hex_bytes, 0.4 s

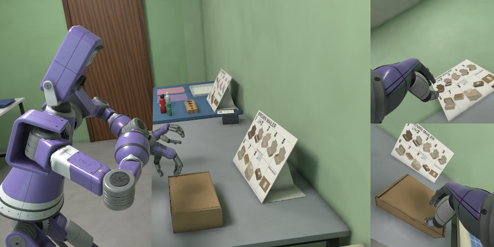R -120 591 1152, 0 100 0, 100 0 9, 39, tips 15 20 124, 21 73 126, 4 74 125, -12 74 122. L -79 593 1504, 88 47 -7, -47 88 4, 22, tips 15 -28 125, 21 -65 125, 4 -65 125, -12 -66 121. Base. Camera 779, -3 33 95, 100 9 0

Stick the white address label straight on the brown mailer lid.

80080080080080080098D800800800800800800800800800800800800800800800800800800C5A80080080080080080080080080080080080087C9FB801
